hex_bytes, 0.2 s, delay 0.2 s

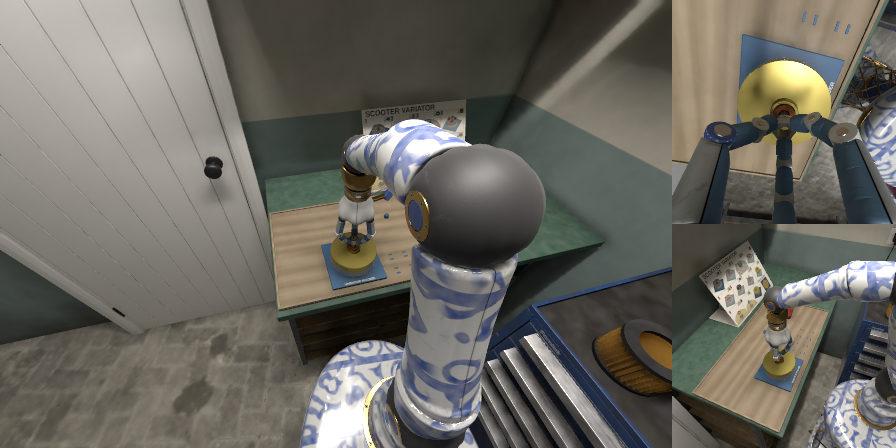R 50 521 444, 1 100 0, -6 0 -100, 16, tips 0 -16 146, 14 8 146, -15 9 146. Base. Head -8 47. Camera 645, 0 73 69, 100 0 0

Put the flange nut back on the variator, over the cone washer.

8037FD838800800800FC7800800800800800800800800800800800800800800
